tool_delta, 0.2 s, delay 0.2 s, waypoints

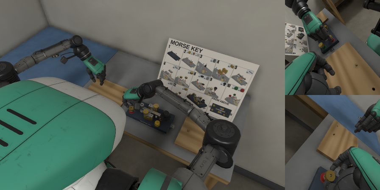R -50 800 591, 0 100 0, -87 0 50, 15, tips 16 26 124, 15 67 125, 7 45 70, -10 41 62, -22 41 56. L -224 756 721, -1 100 0, -87 0 50, 15, tips 15 -25 124, 15 -68 126, 6 -43 74, -10 -40 66, -21 -39 59. Base. Camera 849, 0 77 64, 100 -1 0

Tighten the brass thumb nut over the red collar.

R500500500500500500492t481506500i517494500m500500499r500500499l500500499 L500499499501500499499t500500500i501501500m500500499r500500499l500500500
